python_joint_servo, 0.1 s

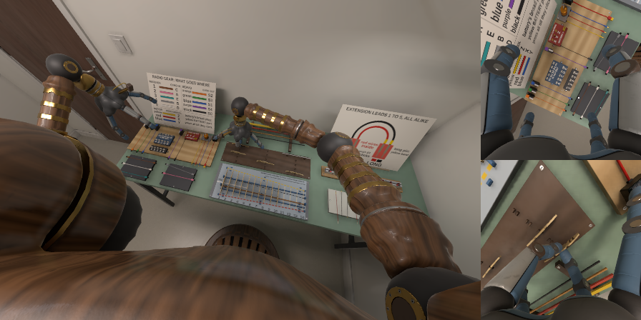R joints 2 62 -86 74 62 -86 70, 648 167 850, 0 1 -100, 100 2 0, 0, tips 0 -9 179, 143 0 160, 0 10 179, -137 0 165. L joints 95 59 -67 103 79 -104 70, 520 633 1063, 21 -27 -94, -37 -91 18, 195, tips 0 110 179, 110 0 179, 0 -110 179, -110 0 179. Torso joints 407. Base. Camera 101 22 1634, 48 12 -87, 25 -97 0
right.servo_j([0.042, 1.087, -1.492, 1.294, 1.086, -1.499, 1.226])
right.gripper.move(0.000)
right.move_thumb(0.000, -0.009, 0.179)
right.move_index(0.143, 0.000, 0.160)
right.move_middle(0.000, 0.010, 0.179)
right.move_ring(-0.137, 0.000, 0.165)
left.servo_j([1.662, 1.027, -1.170, 1.799, 1.375, -1.824, 1.227])
left.gripper.move(0.195)
left.move_thumb(0.000, 0.110, 0.179)
left.move_index(0.110, 0.000, 0.179)
left.move_middle(0.000, -0.110, 0.179)
left.move_ring(-0.110, 0.000, 0.179)
torso.move(0.407)
base.move(0.000, 0.000, 0.000)

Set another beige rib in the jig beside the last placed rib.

right.servo_j([0.043, 1.109, -1.491, 1.313, 1.101, -1.523, 1.239])
right.move_thumb(0.000, -0.006, 0.177)
right.move_index(0.135, 0.000, 0.166)
right.move_middle(0.000, 0.004, 0.176)
right.move_ring(-0.135, 0.000, 0.166)
